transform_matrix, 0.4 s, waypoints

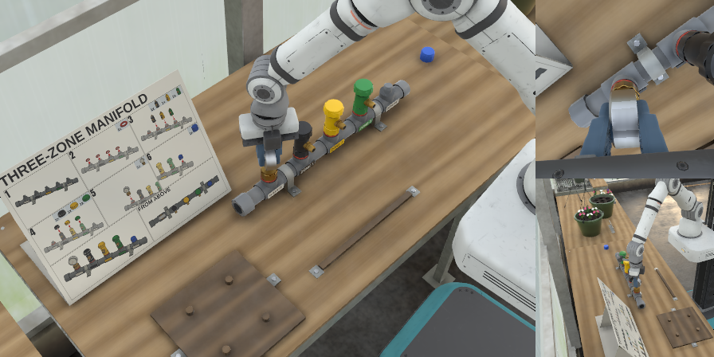R 559 268 127, 0 0 -100, -60 -80 0, 22. Base. Camera -48 947 1228, 41 -46 -79, -75 -67 0
matrix: 0.796 -0.605 -0.004 0.559 -0.605 -0.796 0.002 0.268 -0.005 0.001 -1.000 0.127; gripper: 0.022
base: 0.000 0.000 0.000

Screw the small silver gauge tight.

matrix: 0.161 -0.987 -0.006 0.559 -0.987 -0.161 -0.008 0.269 0.007 0.007 -1.000 0.127; gripper: 0.010
